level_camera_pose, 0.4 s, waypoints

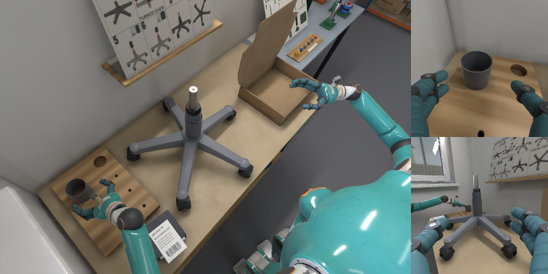R 397 669 599, -98 -9 -19, -19 0 98, 95, tips 0 -57 146, 12 55 147, -12 55 147. L -347 831 250, -75 48 45, 52 0 86, 95, tips 0 57 146, 12 -55 147, -12 -55 147. Base. Camera 943, 5 86 51, 100 -6 0
R599667400402491481481500598095t500500500i500500500m500500500 L413708313425548545552500586095t500500500i500500500m500500500 B500500500

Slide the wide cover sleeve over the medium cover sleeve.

L412709312424548544551501586096
